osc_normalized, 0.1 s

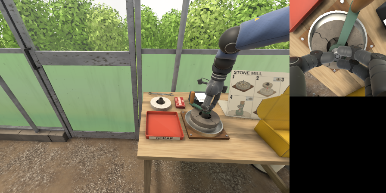R 690 -272 924, 0 0 -100, 79 -62 0, 3, tips 0 -18 158, 15 8 160, -15 9 159. Base. Head 7 32. Camera 143 5 1331, 84 10 -54, 12 -99 0

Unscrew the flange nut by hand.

[0.000, 0.002, 0.000, 0.000, 0.000, 0.000, 1.00, 0.000, 0.000, 0.000, 0.000, 0.000, 0.000, 0.000, 0.000, 0.000, 0.000, 0.000, 0.000, 0.000, 0.000]
